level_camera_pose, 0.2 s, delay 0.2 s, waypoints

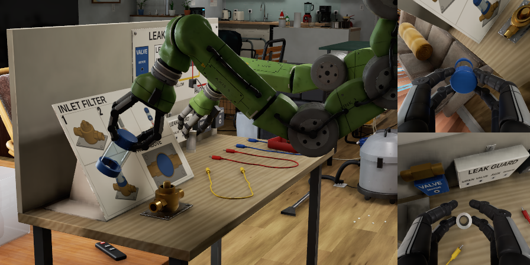R -29 396 1871, -45 79 41, 67 0 74, 20, tips 18 -18 147, 18 18 147, -18 20 147, -18 -21 147. L -150 285 1263, -52 85 10, 85 51 12, 31, tips 18 24 145, 18 -23 145, -18 -23 146, -18 23 145. Base. Camera 511, 0 21 98, 100 0 0
R493599718455579541567500574020t500500500i500500500m500500500r500500500 L463571566448585510585551512031t500500500i500500500m500500500r500500500 B500500500

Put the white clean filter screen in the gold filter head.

R496592708455579541568500574020i500500501m500491497r500508498 L463571566449586510586549512017t500486495i503519493m502518494r502481494
